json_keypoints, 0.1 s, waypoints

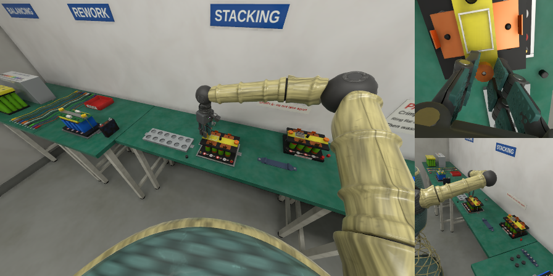R 714 124 108, 0 0 -100, -81 59 0, 22. Camera 131 13 643, 70 12 -70, 17 -99 0
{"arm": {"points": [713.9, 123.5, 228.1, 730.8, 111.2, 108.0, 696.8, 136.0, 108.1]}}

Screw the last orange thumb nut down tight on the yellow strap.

{"arm": {"points": [714.0, 123.1, 228.0, 717.2, 105.3, 107.9, 710.8, 141.5, 108.0]}}
